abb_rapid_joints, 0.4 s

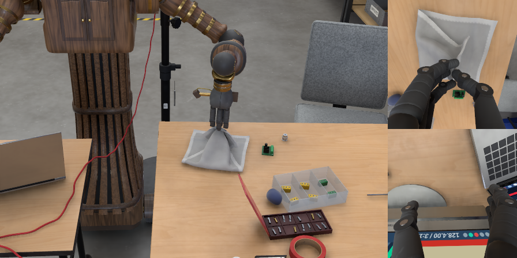R joints 47 22 58 16 -107 -102, 661 -452 115, 0 0 -100, 0 100 0, 126, tips 0 -75 145, 23 74 147, 0 74 147, -23 74 147. L joints 4 55 110 59 -106 3, 442 460 121, -1 0 -100, -97 23 1, 1, tips 0 8 145, 23 3 145, 0 -11 149, -23 2 144. Torso joints 709. Camera 1901 248 1085, -83 7 -56, 7 100 3
T_ROB_R: MoveAbsJ [47.1,22.4,58.1,15.7,-106.8,-102.1], vmax, fine, tool0;
T_ROB_R: g_MoveTo 126.1;
T_ROB_R: Set_thumb [0.0,-75.3,145.1];
T_ROB_R: Set_index [23.0,73.6,146.7];
T_ROB_R: Set_middle [0.0,73.6,146.7];
T_ROB_R: Set_ring [-23.0,73.6,146.7];
T_ROB_L: MoveAbsJ [4.5,55.3,109.6,58.6,-106.0,3.5], vmax, fine, tool0;
T_ROB_L: g_MoveTo 1.0;
T_ROB_L: Set_thumb [0.0,8.0,144.6];
T_ROB_L: Set_index [23.0,2.5,144.6];
T_ROB_L: Set_middle [0.0,-10.7,149.0];
T_ROB_L: Set_ring [-23.0,2.0,144.3];
Set_torso [708.7];

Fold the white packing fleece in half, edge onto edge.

T_ROB_R: MoveAbsJ [47.1,22.3,58.0,15.6,-106.8,-102.2], vmax, fine, tool0;
T_ROB_L: MoveAbsJ [-2.1,55.6,109.1,56.9,-103.9,2.6], vmax, fine, tool0;
T_ROB_L: g_MoveTo 0.0;
T_ROB_L: Set_thumb [0.0,-1.8,140.0];
T_ROB_L: Set_index [23.0,3.2,144.2];
T_ROB_L: Set_middle [0.0,2.4,143.7];
T_ROB_L: Set_ring [-23.0,2.3,144.1];
